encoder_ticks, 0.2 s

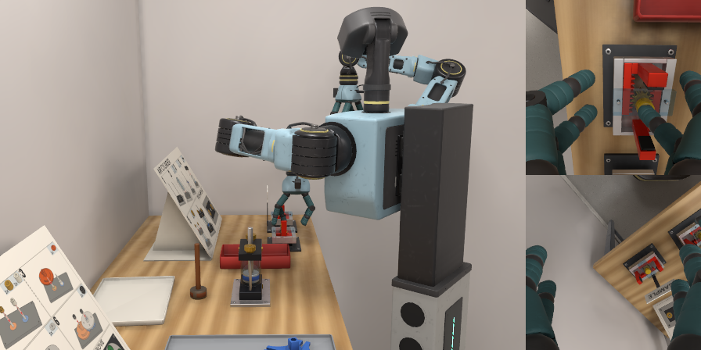R joints 14 120 14 117 -50 100 120, 330 -340 343, 0 0 -100, 0 100 0, 112, tips 19 -66 131, 19 66 131, -19 66 131, -19 -66 131. L joints 93 -5 -101 85 -80 87 129, 349 -85 83, -10 14 -99, 77 64 1, 73, tips 18 66 131, 19 -24 131, -19 -24 131, -19 32 131. Torso joints 711. Base. Camera -569 1173 522, 63 -76 -19, -77 -64 -1
2207,3413,2206,3378,1476,3183,3418,112,19,-66,131,19,66,131,-19,66,131,-19,-66,131,3106,1991,896,3019,1135,3033,3511,73,18,66,131,19,-24,131,-19,-24,131,-19,32,131,711,0,0,2048

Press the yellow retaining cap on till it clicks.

2201,3415,2208,3374,1476,3182,3415,112,19,-66,131,19,66,131,-19,66,131,-19,-66,131,3095,1987,887,3009,1129,3025,3504,73,18,66,131,19,-23,131,-19,-24,131,-19,33,131,711,0,0,2048
